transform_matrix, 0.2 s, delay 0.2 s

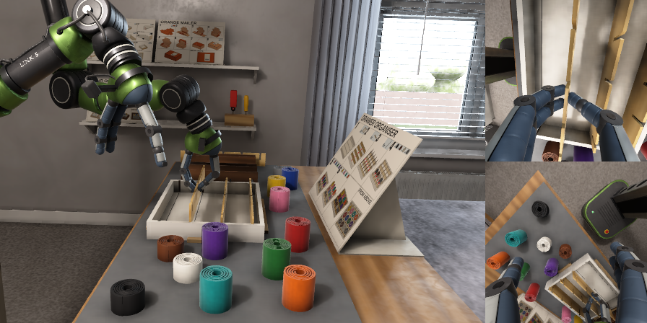R 416 -247 243, 0 0 -100, -82 58 0, 126, tips 0 -75 146, 12 74 147, -12 74 147. L 507 38 96, -12 6 -99, 99 -1 -13, 0, tips 0 9 144, 12 -7 146, -12 -7 146. Base. Camera 607 -985 415, 1 97 -24, 100 0 4
right matrix: -0.575 -0.818 0.001 0.416 -0.818 0.575 0.000 -0.247 0.000 -0.001 -1.000 0.243; gripper: 0.126; thumb: 0.000 -0.075 0.146; index: 0.012 0.074 0.147; middle: -0.012 0.074 0.147
left matrix: 0.017 0.992 -0.124 0.507 0.998 -0.010 0.056 0.038 0.054 -0.125 -0.991 0.096; gripper: 0.000; thumb: 0.000 0.009 0.144; index: 0.012 -0.007 0.146; middle: -0.012 -0.007 0.146
base: 0.000 0.000 0.000

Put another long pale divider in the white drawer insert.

right matrix: -0.575 -0.818 0.001 0.416 -0.818 0.575 -0.001 -0.246 0.000 -0.001 -1.000 0.243
left matrix: 0.017 0.991 -0.131 0.506 0.999 -0.011 0.046 0.039 0.044 -0.131 -0.990 0.091; thumb: 0.000 -0.010 0.135; index: 0.012 0.010 0.137; middle: -0.012 0.010 0.138
